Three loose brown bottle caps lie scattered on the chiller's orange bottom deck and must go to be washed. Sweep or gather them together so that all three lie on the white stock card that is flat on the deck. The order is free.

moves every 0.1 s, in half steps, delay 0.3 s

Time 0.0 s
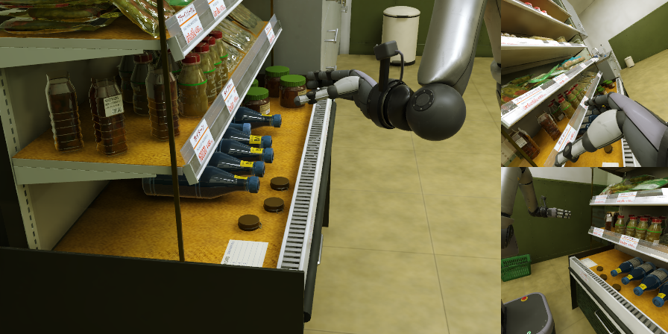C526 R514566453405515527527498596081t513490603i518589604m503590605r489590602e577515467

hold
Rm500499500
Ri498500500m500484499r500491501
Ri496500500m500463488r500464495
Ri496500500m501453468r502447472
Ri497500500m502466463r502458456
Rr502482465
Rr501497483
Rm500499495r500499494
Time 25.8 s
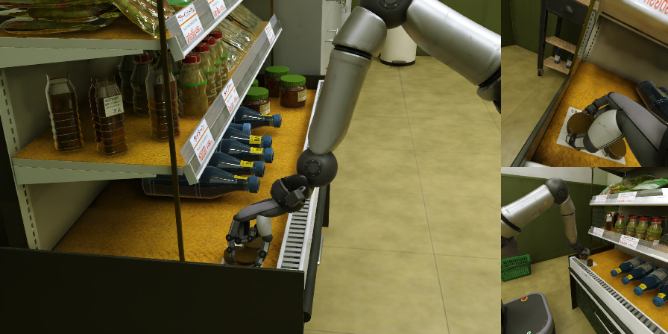C526 R490646465482590461409500543024t513514605i512563605m505538553r492536547e550542492

hold
R501498502
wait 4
R501512496498498501500
R502522491
R502528491
R502524491
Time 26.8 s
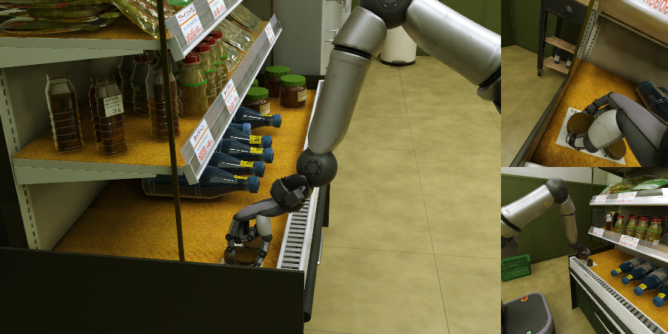C526 R490646466481590461410500543024t513514605i512563605m505538553r492536547e550542493

R500516494t500513497r500501500
hold
hold
hold
R502500499
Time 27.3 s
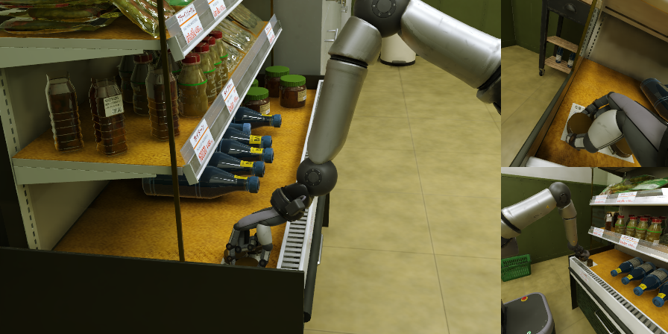C526 R490650464482590460409500542024t513514604i512563605m505538553r492536547e548546494

hold
Rt500510499i501490498
Rt500503500i500497500
R500500500t500499500i500501500
Rt500498500i500502500
R500496500t500497500i500503500
R502486499t500496500i500504500
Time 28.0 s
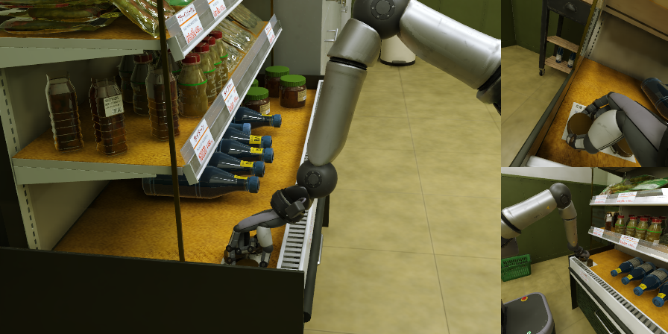C526 R490650464482590460409500542025t512514604i512563605m505538553r492537547e548547494

R506472498t500489500i500512500m500499504r500498504
R518452491498504501500t501482500i501518500m500500505r500498505
R533434483495510504500t501486500i501513500m500500505r500498506
R555420466489522507500i501508499m500500505r500499504
R572414453484530511500m500499504r500500503
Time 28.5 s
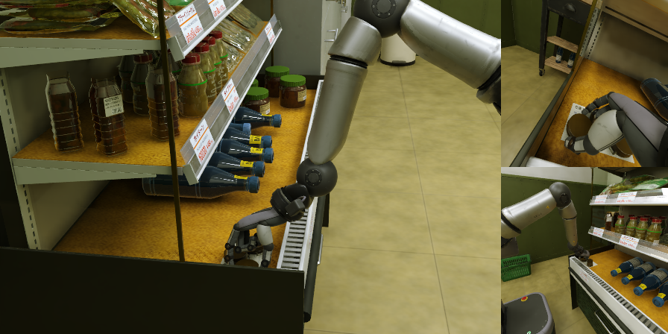C526 R490649464482590460409500542034t512508604i512570606m505538554r492536548e548545494

R586414445483538513500t500496499m500499503r500500502
R590418442481540514500
R586424445482538511500t500499500m500500501
R579432449486532510500
R567444457489522507500
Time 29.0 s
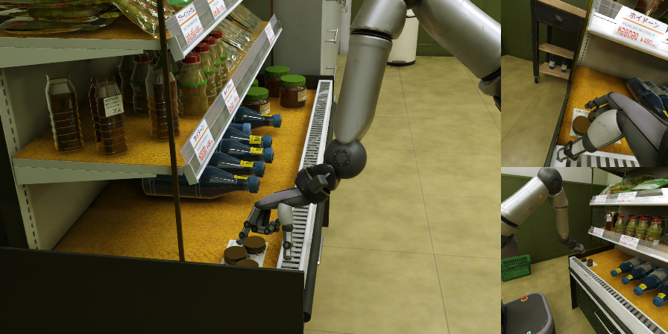C526 R499635458471586457416499554055t513494604i513585605m505537561r492534555e556533490

R553456467
R533472478
R518484489500502500500
hold
hold
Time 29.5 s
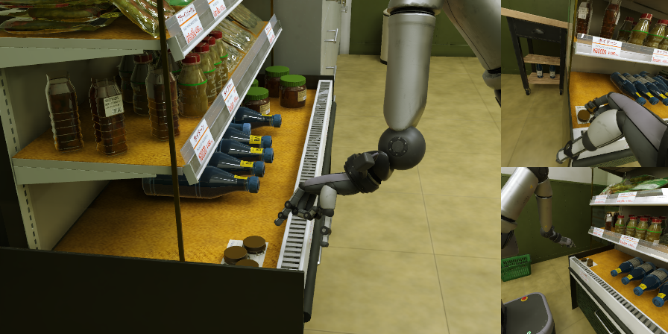C526 R513622448457579456429500570056t513493604i513585605m505537562r492534555e564523482

hold
hold
hold
hold
R499500498
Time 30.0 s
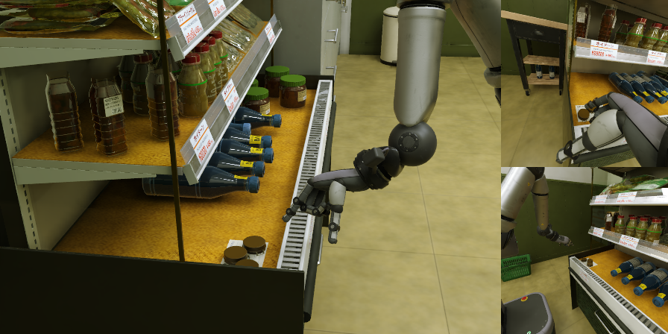C526 R516620447457579457429500571056t513493604i513585605m505537562r492534555e566521481

hold
hold
hold
hold
hold
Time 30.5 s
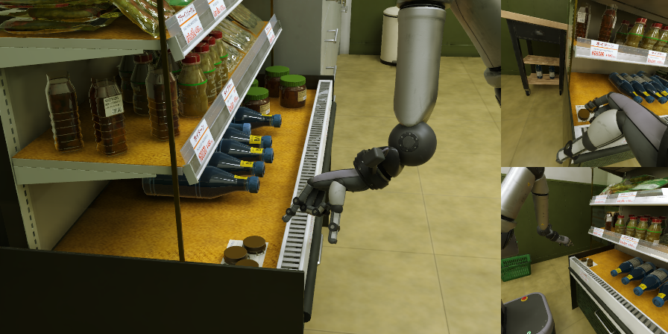C526 R515620447457579457429500571056t513493604i513585605m505537562r492534555e566521481

done
